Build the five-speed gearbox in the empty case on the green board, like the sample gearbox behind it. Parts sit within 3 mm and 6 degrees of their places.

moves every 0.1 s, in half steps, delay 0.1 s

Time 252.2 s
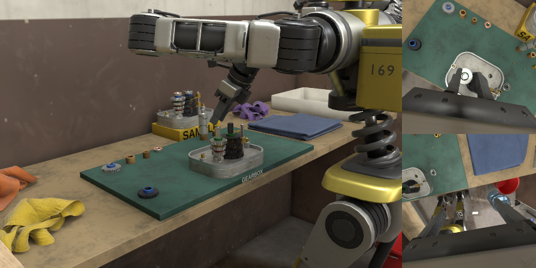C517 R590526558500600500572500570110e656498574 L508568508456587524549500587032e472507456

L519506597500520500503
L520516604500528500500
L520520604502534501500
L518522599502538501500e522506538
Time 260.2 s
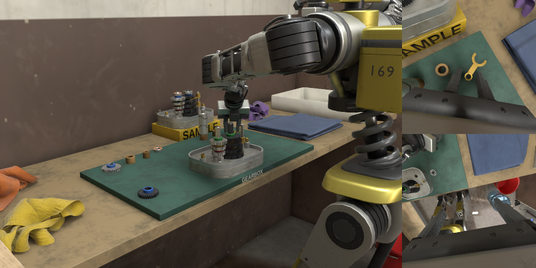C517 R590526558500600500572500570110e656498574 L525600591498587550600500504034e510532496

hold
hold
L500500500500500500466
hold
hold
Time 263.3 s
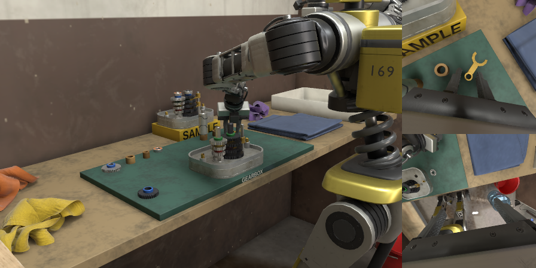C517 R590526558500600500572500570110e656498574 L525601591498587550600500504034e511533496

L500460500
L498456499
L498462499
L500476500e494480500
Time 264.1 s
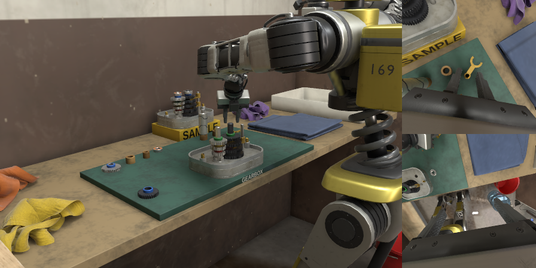C517 R590526558500600500572500570110e656498574 L525591591498587550600500504034e507526496

hold
L500514500
L500530500
L502542501
L501540503
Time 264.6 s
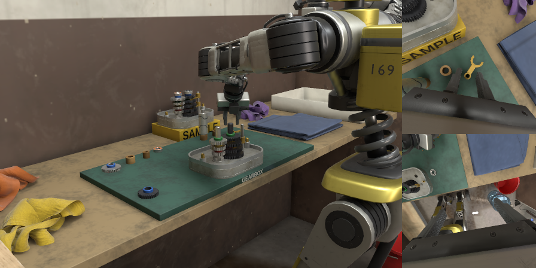C517 R590526558500600500572500570110e656498574 L525594591498587550600500504034e508528496

L502532501
L498518499
L498508499
hold
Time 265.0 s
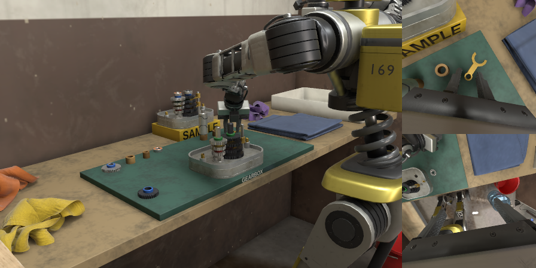C517 R590526558500600500572500570110e656498574 L525600591498587550600500504034e511532496

hold
hold
L500500500500500500466
hold
hold
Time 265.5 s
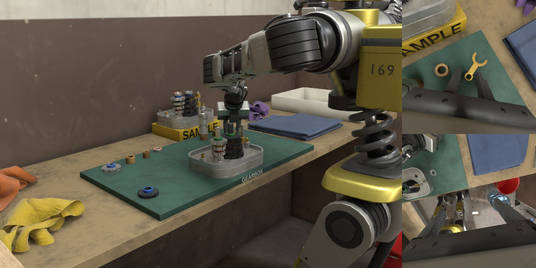C517 R590526558500600500572500570110e656498574 L525601591498587550600500504022e511532496

hold
L500496500
L500486500
L500482500
L500488500
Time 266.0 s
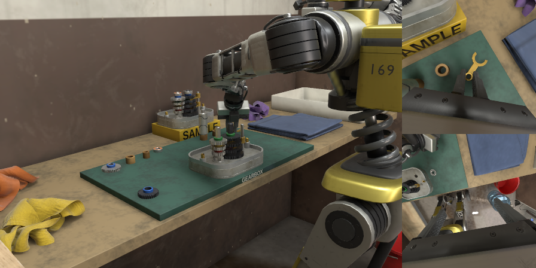C517 R590526558500600500572500570110e656498574 L525600591498587550600500504016e510532496

L498496499
hold
L500502500
hold
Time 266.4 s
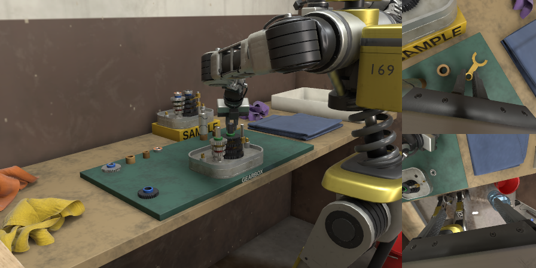C517 R590526558500600500572500570110e656498574 L525598591498587550600500504016e510531496

hold
hold
L500502500
L500506500
L498510499
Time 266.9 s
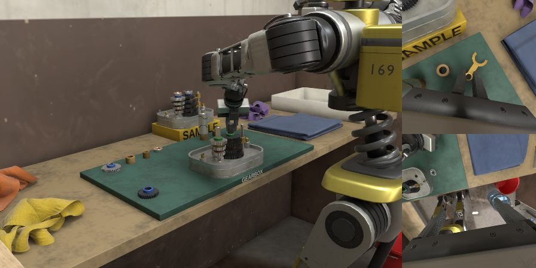C517 R590526558500600500572500570110e656498574 L525599591498587550600500504016e510531496

L498512499
L500510500
hold
hold
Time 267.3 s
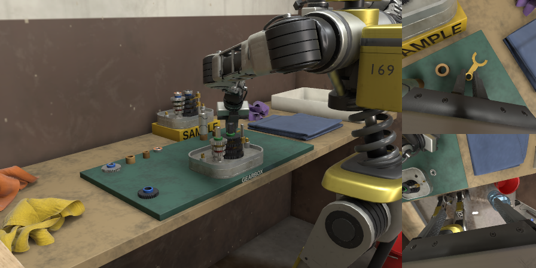C517 R590526558500600500572500570110e656498574 L525601591498587550600500504016e511532496

L500500500500500500518
hold
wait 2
L499498502
L500484500
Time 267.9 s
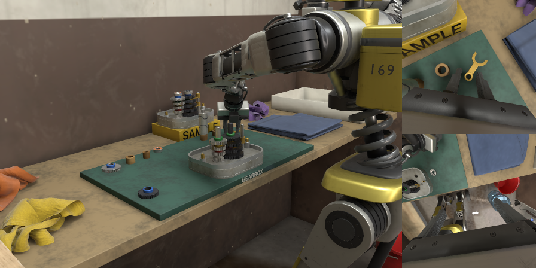C517 R590526558500600500572500570110e656498574 L525601591498587550600500504034e511532496

L500468500
L500456500
L500456500
L500470500
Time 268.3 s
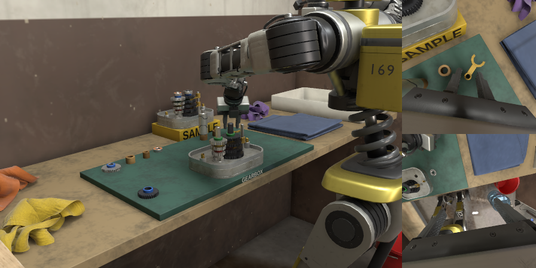C517 R590526558500600500572500570110e656498574 L525595591498587550600500504034e509529496

L500486500
L500496500
hold
hold
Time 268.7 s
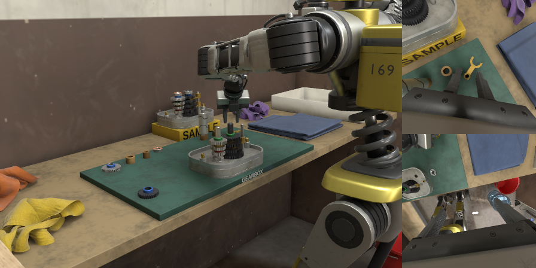C517 R590526558500600500572500570110e656498574 L525591591498587550600500504034e507527496

L500516500
L500532500
L502542501
L502540501
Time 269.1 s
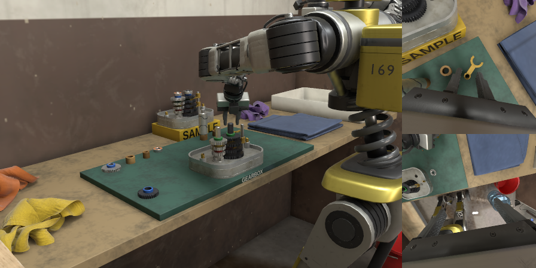C517 R590526558500600500572500570110e656498574 L525594591498587550600500504034e508528496

L502532501
L500518500
L500508500
hold
